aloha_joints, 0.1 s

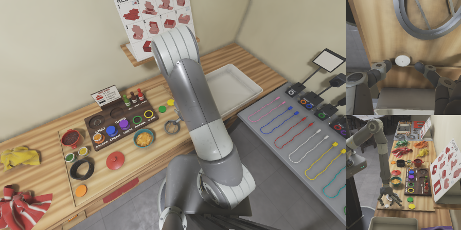R joints -35 46 -18 128 -12 5 -2, 469 64 52, 14 -20 -97, 83 56 0, 50, tips 0 -38 176, 30 125 157, 0 36 178, -30 124 157. Torso joints 869. Base. Camera 7 159 922, 51 2 -86, 4 -100 0
[-0.612, 0.805, -0.315, 2.237, -0.208, 0.088, -0.037, 0.33, 0.000, -0.038, 0.176, 0.030, 0.125, 0.157, 0.000, 0.036, 0.178, -0.030, 0.124, 0.157, 0.869, 0.000, 0.000, 0.000]

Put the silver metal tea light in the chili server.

[-0.611, 0.833, -0.311, 2.228, -0.199, 0.067, -0.026, 0.28, 0.000, -0.033, 0.176, 0.030, 0.125, 0.156, 0.000, 0.031, 0.178, -0.030, 0.124, 0.157, 0.869, 0.000, 0.000, 0.000]
